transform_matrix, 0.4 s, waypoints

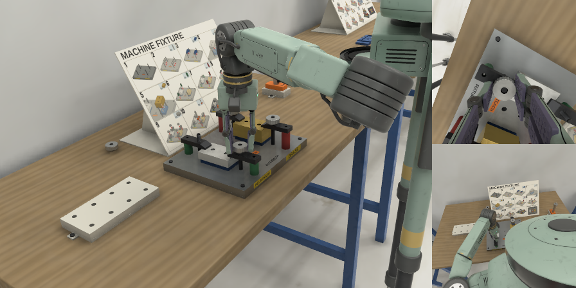R 494 107 92, 0 0 -100, 98 19 0, 35. Base. Camera 193 1017 581, 33 -83 -45, -94 -34 -6
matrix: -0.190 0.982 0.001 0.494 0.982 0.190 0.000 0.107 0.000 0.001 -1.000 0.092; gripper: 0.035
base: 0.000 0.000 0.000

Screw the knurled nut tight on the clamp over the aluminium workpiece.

matrix: -0.039 0.999 0.001 0.494 0.999 0.039 0.000 0.107 0.000 0.001 -1.000 0.092; gripper: 0.031
